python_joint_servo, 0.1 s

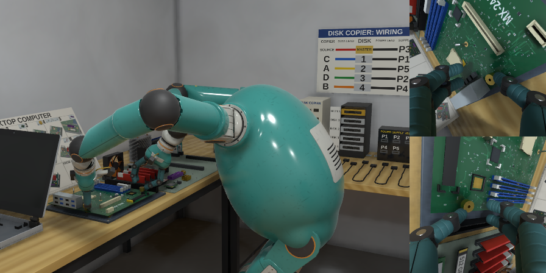R joints 127 11 -87 108 -119 91 -64, 386 165 47, 56 9 -82, 80 16 57, 27, tips 0 -24 146, 12 20 147, -12 20 147. L joints 109 118 -105 116 -44 37 118, 450 371 54, 38 -52 -77, -46 62 -64, 42, tips 0 31 146, 12 -28 146, -12 -28 146. Torso joints 377. Base. Camera -416 1470 500, 39 -90 -19, -92 -40 -1
right.servo_j([2.218, 0.189, -1.515, 1.880, -2.074, 1.587, -1.119])
right.gripper.move(0.027)
right.move_thumb(0.000, -0.024, 0.146)
right.move_index(0.012, 0.020, 0.147)
right.move_middle(-0.012, 0.020, 0.147)
left.servo_j([1.903, 2.068, -1.827, 2.024, -0.768, 0.653, 2.064])
left.gripper.move(0.042)
left.move_thumb(0.000, 0.031, 0.146)
left.move_index(0.012, -0.028, 0.146)
left.move_middle(-0.012, -0.028, 0.146)
torso.move(0.377)
base.move(0.000, 0.000, 0.000)

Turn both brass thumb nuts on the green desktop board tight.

right.servo_j([2.224, 0.146, -1.510, 1.813, -2.076, 1.573, -1.137])
right.gripper.move(0.024)
right.move_thumb(0.000, -0.021, 0.145)
left.servo_j([1.904, 2.025, -1.828, 1.961, -0.733, 0.658, 2.028])
left.gripper.move(0.040)
left.move_thumb(0.000, 0.030, 0.146)
base.move(0.000, 0.000, 0.001)
